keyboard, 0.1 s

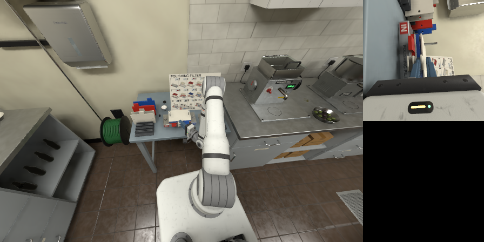R -7 700 564, -65 2 76, 0 -100 3, 13. Base. Camera 1620, 0 77 64, 100 0 0

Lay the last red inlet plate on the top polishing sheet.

> z6
